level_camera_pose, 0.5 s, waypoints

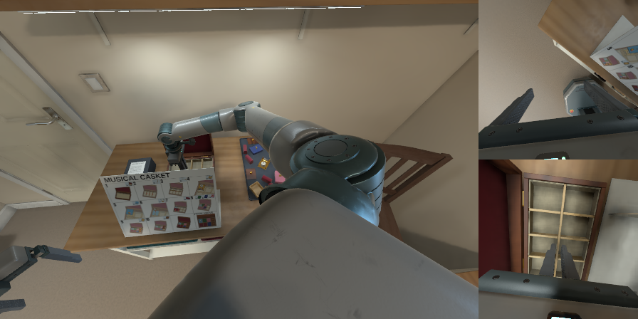R -293 715 488, 0 100 0, 6 0 -100, 14. L -548 580 7, 0 100 0, 64 0 76, 128. Base. Head -50 52. Camera 769, 0 79 61, 100 0 0
R427679372500600500506500400014 L363645252500600500564500576128 B500500500 E500500

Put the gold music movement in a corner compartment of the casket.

R457674377500600500447500415014 E501500
